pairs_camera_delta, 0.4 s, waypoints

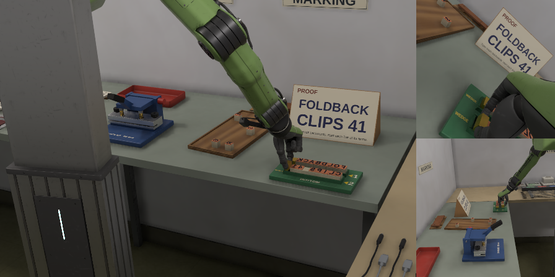R 225 66 1695, 15 92 37, 48 -39 79, 8, tips 16 30 124, 16 62 125, 6 45 63, -10 43 56. Base. Camera 813, -6 -91 -41

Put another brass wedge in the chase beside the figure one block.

position x=+0 y=+7 z=+3 rotation rx=+0.1 ry=+0.6 rz=-0.2 grip=-8 thumb thumb_x=+1 thumb_y=+11 thumb_z=-3 index index_x=+1 index_y=-10 index_z=-3 middle middle_x=+0 middle_y=+0 middle_z=+0 ring ring_x=+0 ring_y=+0 ring_z=+0 | base forward=+0 left=+0 turn_left=+0.0
